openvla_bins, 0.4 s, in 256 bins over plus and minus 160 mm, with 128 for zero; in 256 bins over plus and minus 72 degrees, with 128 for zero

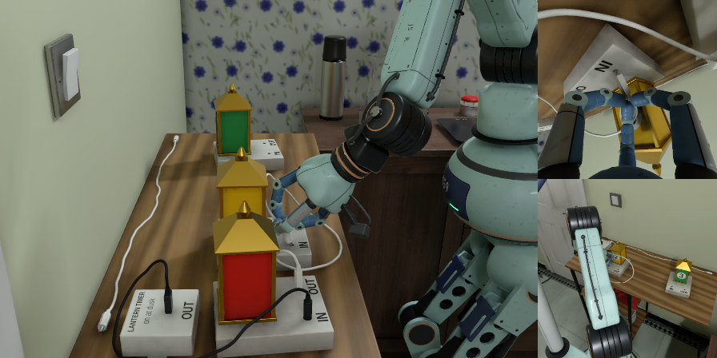R 15 70 907, -65 58 50, -75 -36 -55, 3, tips 0 -11 132, 11 8 134, -4 2 134. Base. Camera 493, 1 -92 -40

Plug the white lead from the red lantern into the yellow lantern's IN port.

130 128 128 124 133 121 0 128 128 128 128 128 128 128 128 128 128 128 128
